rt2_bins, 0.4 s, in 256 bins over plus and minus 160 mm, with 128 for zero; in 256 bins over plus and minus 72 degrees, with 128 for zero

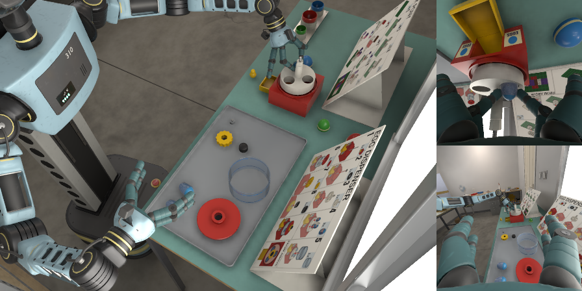R 532 -243 331, 21 98 -7, 97 -21 -13, 112, tips 19 -66 131, 19 66 131, -19 66 131, -19 -66 131. L 677 399 113, 50 -25 -83, 46 89 1, 112, tips 19 92 115, 19 -93 114, -19 -19 131, -19 20 131. Base. Camera 822 -546 1061, -24 50 -83, 94 34 -7

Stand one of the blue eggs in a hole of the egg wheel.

0 128 128 128 128 128 128 0 128 128 128 128 128 128 128 128 128 128 128 128 127 129 128 128 128 128 0 128 128 128 128 128 128 128 128 128 128 128 128 128 128 128
